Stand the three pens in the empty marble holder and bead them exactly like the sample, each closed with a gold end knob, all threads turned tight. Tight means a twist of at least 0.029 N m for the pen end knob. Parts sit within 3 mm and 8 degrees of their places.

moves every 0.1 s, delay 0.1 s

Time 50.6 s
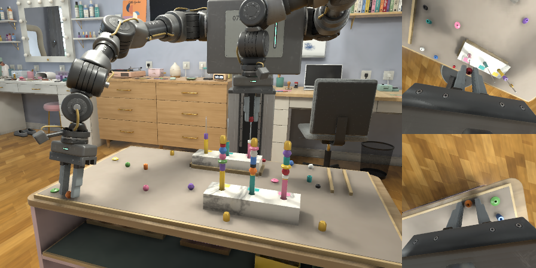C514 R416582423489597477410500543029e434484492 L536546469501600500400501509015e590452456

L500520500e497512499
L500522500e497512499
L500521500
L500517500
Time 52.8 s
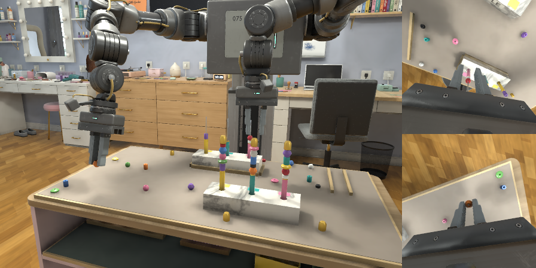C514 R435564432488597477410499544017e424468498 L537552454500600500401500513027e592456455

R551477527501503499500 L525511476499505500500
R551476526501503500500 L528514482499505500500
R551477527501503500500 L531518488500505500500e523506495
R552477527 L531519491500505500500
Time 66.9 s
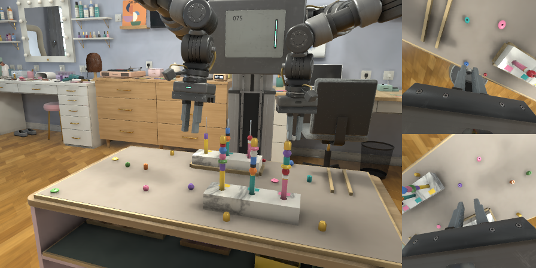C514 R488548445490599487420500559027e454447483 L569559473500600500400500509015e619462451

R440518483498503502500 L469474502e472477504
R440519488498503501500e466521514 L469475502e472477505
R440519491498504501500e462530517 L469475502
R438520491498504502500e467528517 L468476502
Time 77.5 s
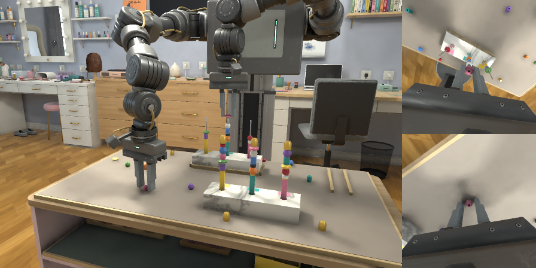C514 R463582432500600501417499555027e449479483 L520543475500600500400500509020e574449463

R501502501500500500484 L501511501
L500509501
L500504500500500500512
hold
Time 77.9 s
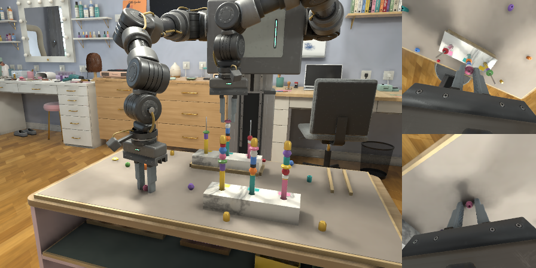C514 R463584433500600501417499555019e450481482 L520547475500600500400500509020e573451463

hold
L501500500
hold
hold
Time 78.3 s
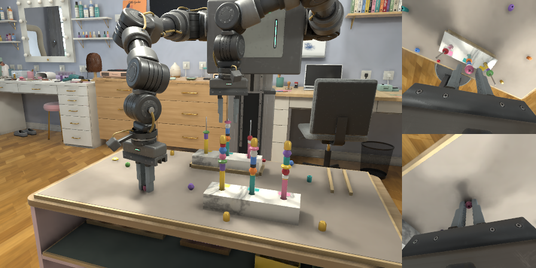C514 R463583433500600501417499555015e450481482 L520547475500600500400500509032e573451463

hold
hold
hold
R500486500 L501488501
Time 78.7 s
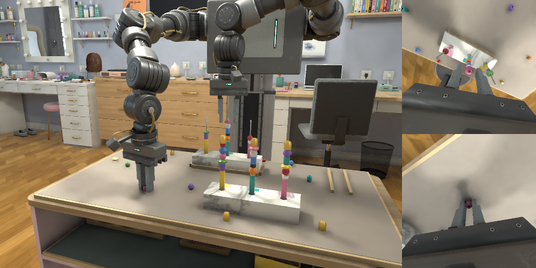C514 R463584433500600501417499555015e450480482 L520547475500600500400500509032e573451463

R502472502 L506477501499499500500
R509458511 L523475503498498500500
R519451523 L541482504496497500497
R527454532 L550501504495495501500
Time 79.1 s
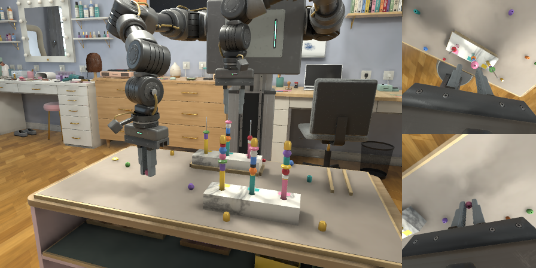C514 R465571436500600500417500555015e445473484 L526539475500600498400500507032e578446462

R533463540 L551521504494494500500
R536471544 L547534504493493499500e517519490
R537474545e497481504 L542538503492493499500e509523492
R538475546e503481501 L540541504492494499500e505529492
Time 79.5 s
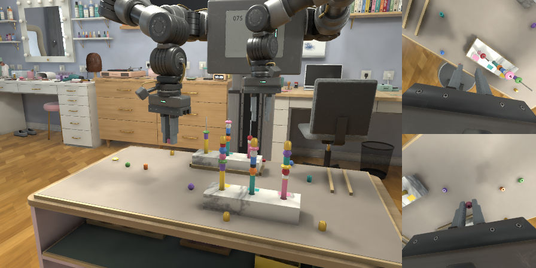C514 R479555452499600500417500555015e438461488 L547549477500599488400500498029e590449457

R539475546e510475498 L541541503493494500500e504534494
R539476547e516471496 L541541503493494500500
R538477546e522474494 L540540503494494499500
R530481538 L532533503496496499500
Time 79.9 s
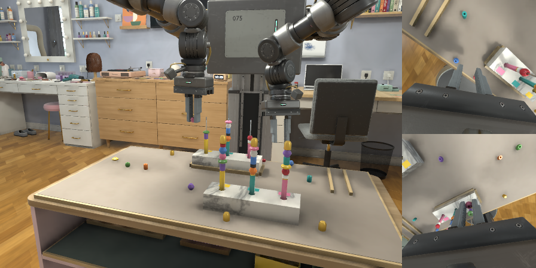C514 R495544472500600500417500555015e442451488 L564567478502597478401500489029e593463454

R521486527 L522523503497498499500
R512493515 L512513501
L504504500
hold
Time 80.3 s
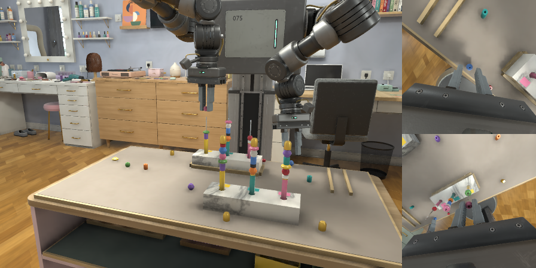C514 R503539481500600501417499555015e448445486 L573575479504597474401500486029e595474454

hold
hold
R500506499 L498510499
R500511498 L497520499
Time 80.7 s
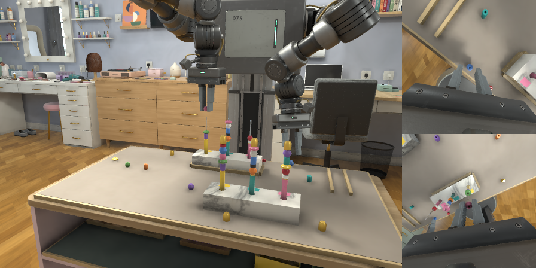C514 R503540481500600501417499555015e448445486 L573575479504597474401500486029e595474454

R500511499 L498519499
R500509499 L500512499
R500510500 L500505500
R501514501 L500502501500500500484
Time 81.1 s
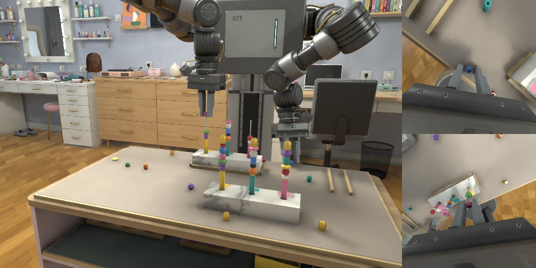C514 R503544480500600501417499555015e449449485 L572582479504597474401501486029e596481454

R500518500
R500520500
R500517500
R501512500
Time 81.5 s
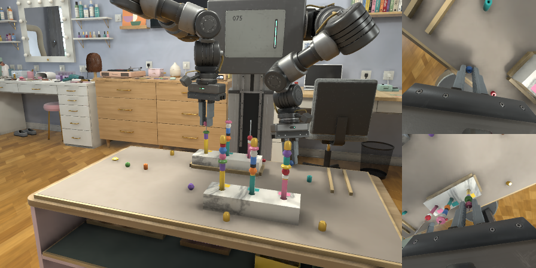C514 R503551481500600501417499555015e449455483 L572583479504597475401501486017e596481454

R501507500
R500503501500500500512
hold
R500500500
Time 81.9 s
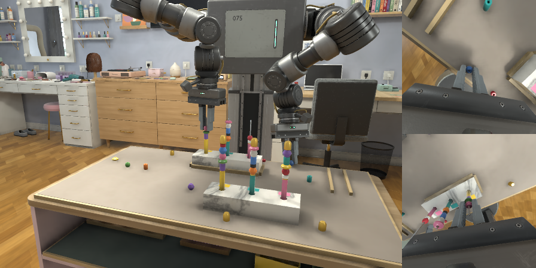C514 R503555481500600501417499555022e450458483 L572583479504597474401501486016e596481454

hold
hold
hold
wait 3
R495491493 L499488500
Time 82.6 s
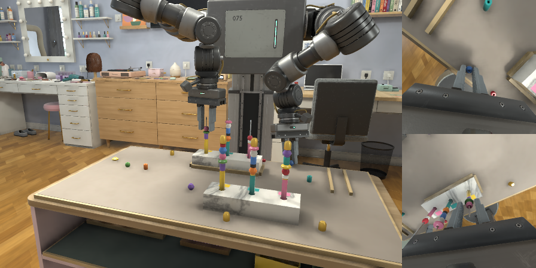C514 R503555481500600501417499555027e450458483 L572583479504597474401501486016e596481454

R487481485e489481508 L495476500500502500500
R472473481 L483464501500509500500
R458473483 L471458501500518500500
R447485495 L462456501500526500500
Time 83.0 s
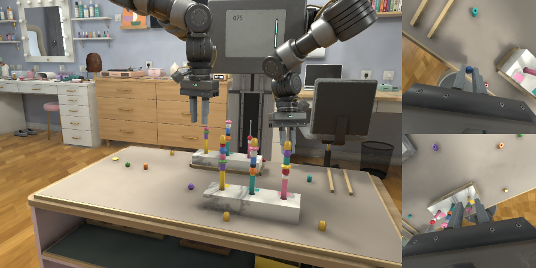C514 R495546474500600501417499555027e444452486 L567571479501597474400500495016e593473454

R442501509500500500505 L458459501500531500500e489461506
R442515515 L457462501500534500500
R444522516e456515536 L456463502501536500500
R447528516e463518534 L455464502501538500500
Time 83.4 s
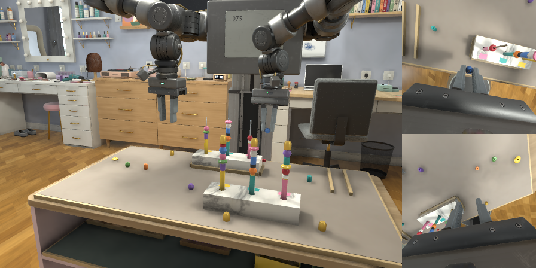C514 R471548478500600501417500555032e424452500 L549554479490597476409501541016e588456456

R449531516e466521535 L454466502500539500500
R449533516e469522536 L452470502500538501500
R449533516e471522538 L449476503500536501500
R448533515499500500500e474527540 L445485503500533500500
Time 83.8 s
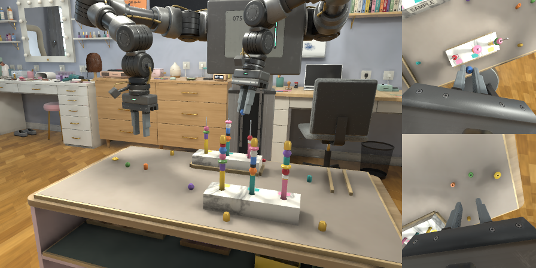C514 R448562485500600501417499555032e410461515 L529540480479597486445500583016e588447458

R451532514e479526537 L446495503500529500500
R459527513 L455502502500521500500
R471518509 L469505501500513501500
R486508504 L486504501500506501500
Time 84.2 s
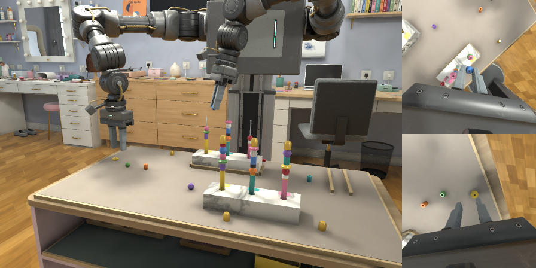C514 R429574491501600501417500555032e401470531 L508538482476597494479500598016e578447462

R497502501 L497502500
hold
hold
R499502500 L496506499
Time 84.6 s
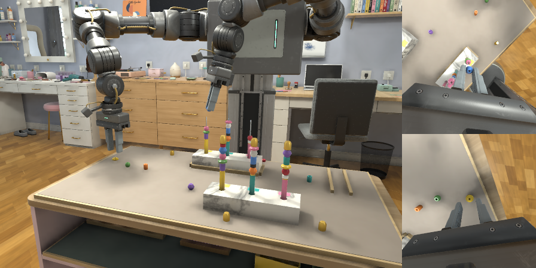C514 R427576491500600500417500555032e399472533 L506539482475597495482500598016e575449463

R499505500 L493511498
R499512501 L495511499
R500517501 L498510499
R500515500 L500518499
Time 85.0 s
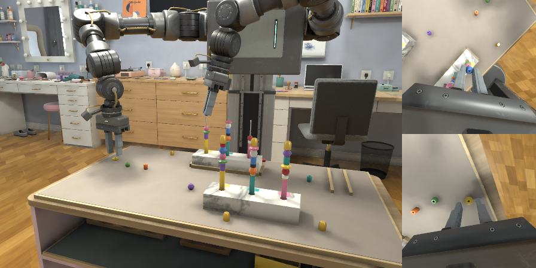C514 R426579492500600501417500555032e400473533 L504543481475597495482500598016e573451463

R501510500 L500525499
R500505500 L500519499
R500502500500500500484 L500507499500500500513
hold
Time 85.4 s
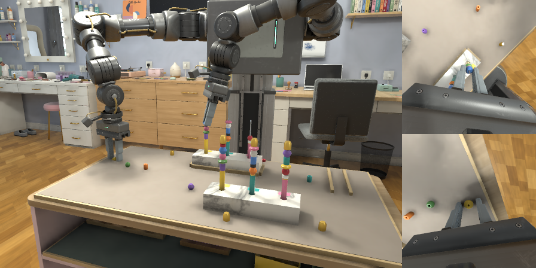C514 R426583492500600501417500555032e400476532 L503551480475597495482500598016e572458463

R501500500
hold
hold
hold
hold
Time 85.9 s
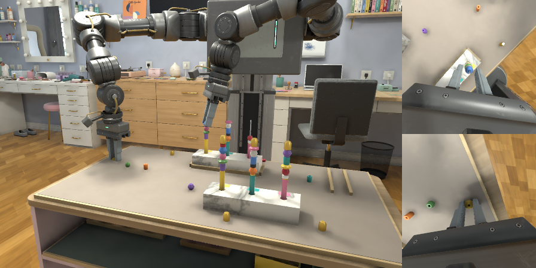C514 R427583492500600500417500555019e400476532 L503551480475597495482500598029e572458463

R502488499 L502490501
R507475498 L505480502500499500500
R522466496 L518473504500495499500
R537462494 L531472508500491498500
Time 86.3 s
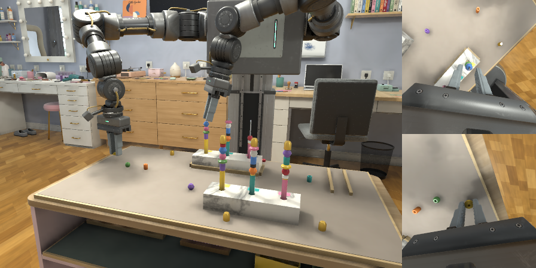C514 R429577491500600500417500555019e400473532 L505545481475597495481500598029e573455462

R546464491e514480471 L542478509501487498500e522476496
R550469490e520479464 L547486509501485497500
R552472490 L548495504502483496500
R552473490 L548503498502481496495
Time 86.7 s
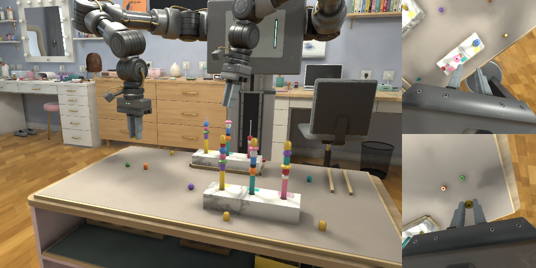C514 R449562487500600500417500555019e405465522 L523537485480598491462501593029e582445461

R552473490 L546512490502479496500
R553473490 L543519483503478496500
R553473490 L538523478503478496500
R552474490e542475466 L535526474503477496500
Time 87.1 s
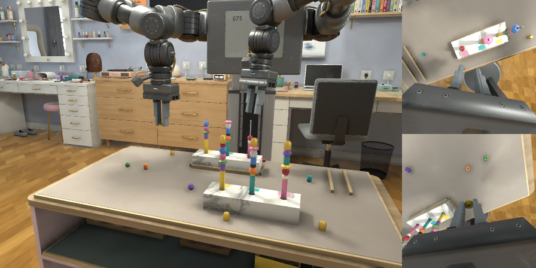C514 R471550483500600500417500555019e418458505 L542542479488599490435500576024e593447457

R552475490e548466469 L531528473503477497500
R553477490e551470472 L529528473504478498500
R556480490e552480474 L529528473504478498500
R556485489e551488477 L529528473503479498500
